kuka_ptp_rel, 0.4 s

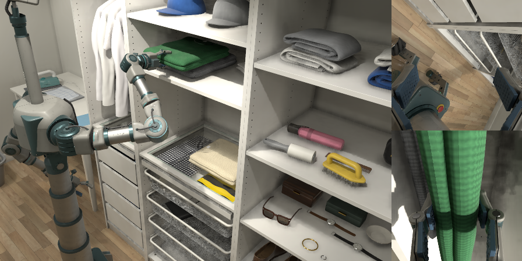R joints 93 35 -48 115 -144 88 -38, 559 -135 1582, 98 14 -14, 13 2 99, 48. L joints -31 28 -16 77 124 -8 145, 210 299 680, 63 -27 -73, 56 -50 66, 96. Torso joints 551. Base. Camera -333 -1509 2133, 53 69 -50, 79 -61 0

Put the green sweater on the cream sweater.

R: PTP_REL {A1 3.23, A2 0.88, A3 2.89, A4 -0.37, A5 2.31, A6 -1.84, A7 -2.25}
R: GRIP(39.2)
L: PTP_REL {A1 -0.26, A2 -0.22, A3 0.36, A4 0.10, A5 -0.06, A6 -0.17, A7 -0.28}
